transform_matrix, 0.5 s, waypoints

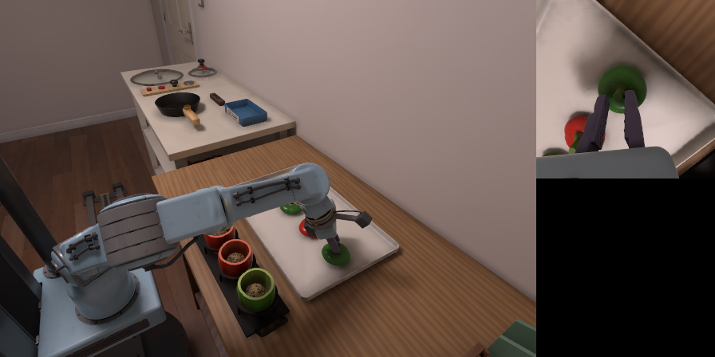R 593 -311 48, 33 -28 -90, -65 -76 0, 22. Camera 223 -631 587, 40 70 -59, 87 -50 0
matrix: 0.688 -0.647 0.328 0.593 -0.584 -0.762 -0.280 -0.311 0.431 0.001 -0.902 0.048; gripper: 0.022

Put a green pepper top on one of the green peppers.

matrix: 0.688 -0.648 0.328 0.596 -0.584 -0.762 -0.280 -0.313 0.431 0.001 -0.902 0.040
